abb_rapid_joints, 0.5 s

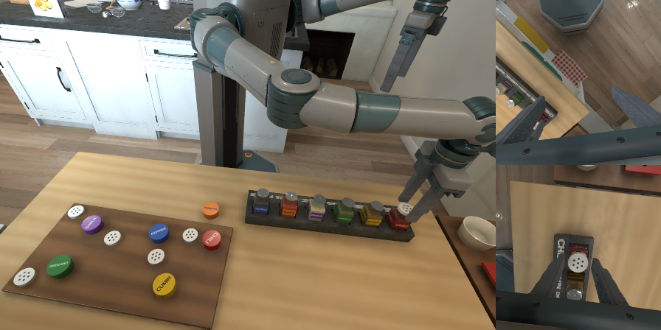R joints 88 24 -85 58 -94 92 1, 778 -222 106, 0 0 -100, 54 -84 0, 52. L joints 112 12 -89 86 -69 97 -105, 586 -16 318, 0 0 -100, 0 100 0, 128. Torso joints 611. Base. Camera 703 -799 593, -45 58 -68, 75 65 5
T_ROB_R: MoveAbsJ [88.0,23.8,-84.7,57.7,-94.0,92.5,1.2], vmax, fine, tool0;
T_ROB_R: g_MoveTo 51.7;
T_ROB_L: MoveAbsJ [112.0,12.1,-88.9,85.5,-69.0,97.2,-105.0], vmax, fine, tool0;
T_ROB_L: g_MoveTo 128.0;
Set_torso [610.7];
Set_base [0.0,0.0,0.0];

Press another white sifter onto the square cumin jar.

T_ROB_R: MoveAbsJ [89.6,29.4,-84.0,66.1,-92.7,94.9,3.7], vmax, fine, tool0;
T_ROB_R: g_MoveTo 51.6;
T_ROB_L: MoveAbsJ [112.1,12.0,-88.9,85.6,-69.0,97.2,-105.0], vmax, fine, tool0;
